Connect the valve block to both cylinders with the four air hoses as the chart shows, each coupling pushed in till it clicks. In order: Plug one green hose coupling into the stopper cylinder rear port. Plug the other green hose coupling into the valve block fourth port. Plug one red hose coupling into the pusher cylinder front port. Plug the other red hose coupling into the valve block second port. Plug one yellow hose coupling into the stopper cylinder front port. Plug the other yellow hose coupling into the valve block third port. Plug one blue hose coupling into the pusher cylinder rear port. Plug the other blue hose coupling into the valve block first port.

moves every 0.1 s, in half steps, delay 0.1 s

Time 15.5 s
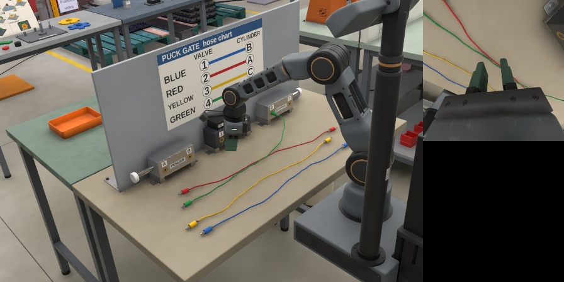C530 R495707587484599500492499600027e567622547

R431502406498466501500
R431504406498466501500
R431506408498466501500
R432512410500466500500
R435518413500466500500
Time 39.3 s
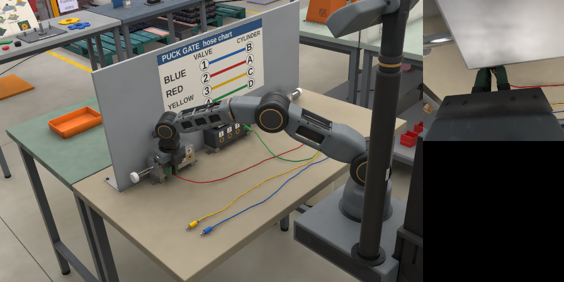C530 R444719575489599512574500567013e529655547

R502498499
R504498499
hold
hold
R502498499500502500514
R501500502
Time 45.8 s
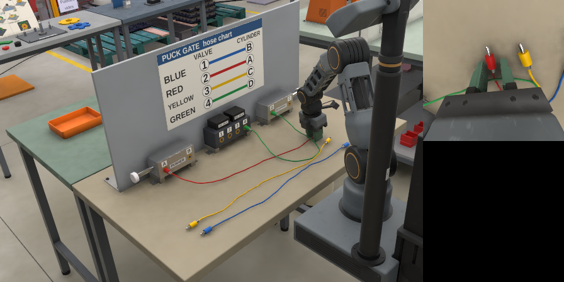C530 R579730634514599510554500416027e586625568

hold
hold
hold
hold
hold
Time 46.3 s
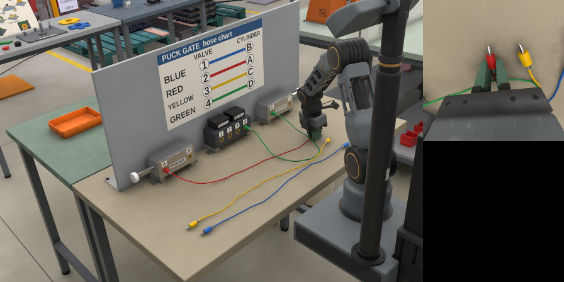C530 R579730634514599509554500416014e586625568

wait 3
R496492501
R494480500
R493464498502494499500
R491454499500486500500
R483450496500474500500
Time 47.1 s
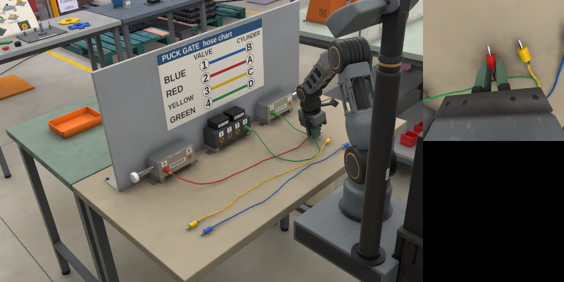C530 R578727634514599509556500417013e586624566

R472452493500466500500
R459458488500462500500
R447464484500460500500
R437474479500460500500
R429480475500460500500
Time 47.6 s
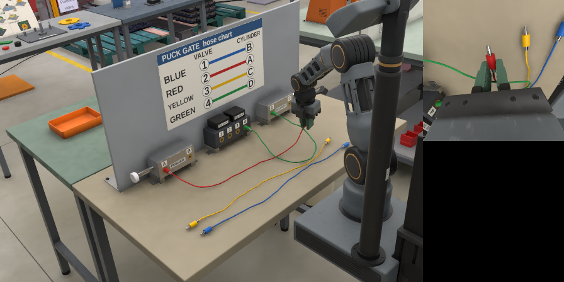C530 R569715631510599513578500437013e586620558

R429488475498460501500
R429492475498460501500
R429496475500460500500
R426498474500460500500
R429502475499460503500
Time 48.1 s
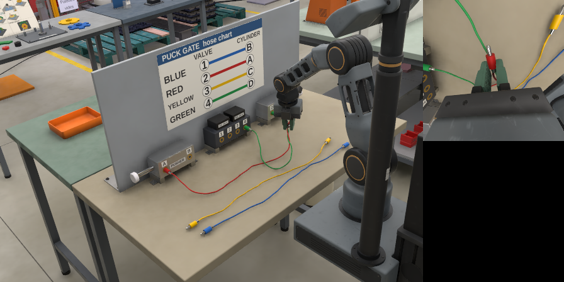C530 R549712624505599516596499473013e581619553

R429502475499460503500
R429504475500460500500
R427506476500460500500
R426506479500462500500
R428508480501462502500
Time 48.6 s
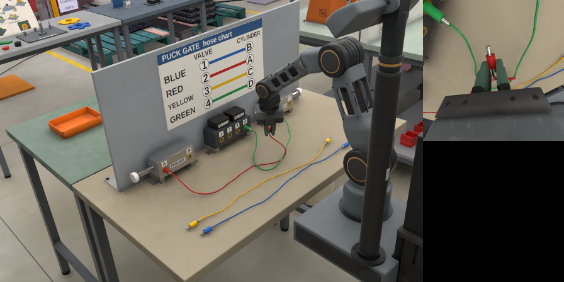C530 R531713618500599516600499506013e576621553

R430510484501460502500
R434512490498460501500
R442516498498460501500
R453520505500460500500
R466518511501460502500
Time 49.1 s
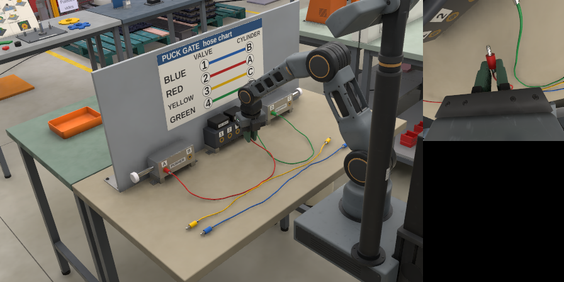C530 R514715615494599514591500540013e568624556

R477516513501462502500
R488514513500470500500
R493510509500480500500
hold
hold
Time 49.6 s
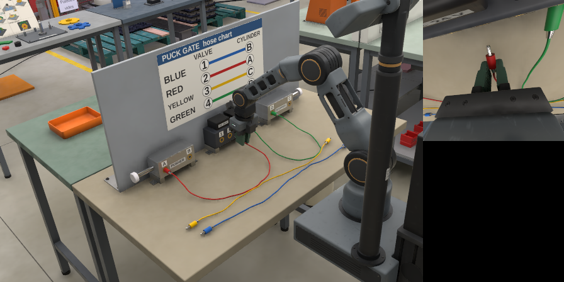C530 R508720618490599512575500566013e564628560

R500500500
hold
R499500503
R495500508501498502500
R490500514503498501500
R489500517503500501500
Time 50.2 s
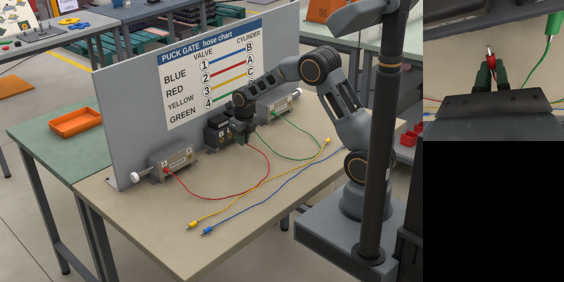C530 R507720619489599512575500567013e563629561

R487500518
R487500518
R489500515
R488498513
R488498513
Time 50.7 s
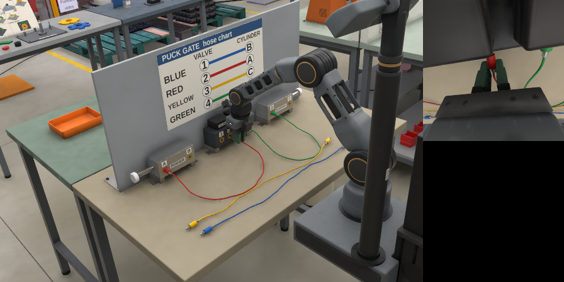C530 R504720623489598513575500566013e561631564

R486498514
R485496516
R487496516
R484498519
hold
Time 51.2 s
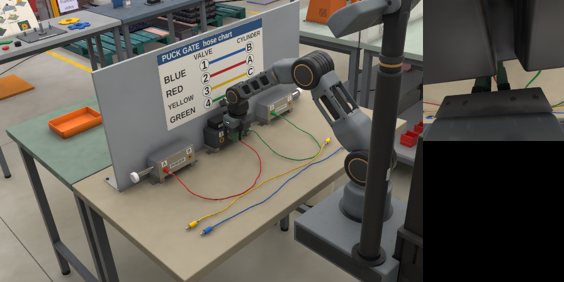C530 R502720625490599512575500566013e560633565

hold
R494498507
R497498503503500503500
hold
R497498503
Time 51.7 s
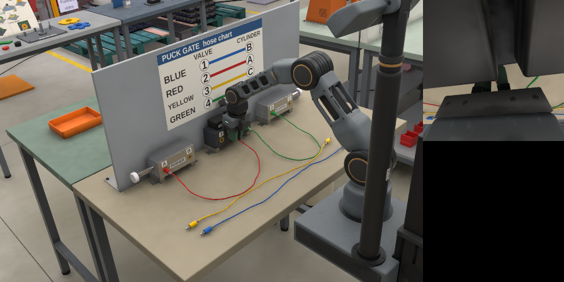C530 R502720626489599512575500567013e560633565

hold
R497498503
hold
R500498500
R501498497
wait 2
R500498500500500500514
hold
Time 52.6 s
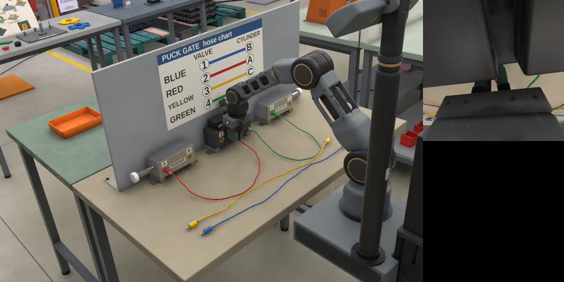C530 R502720626488598513575500566013e560633565

R499498503
hold
hold
hold
hold
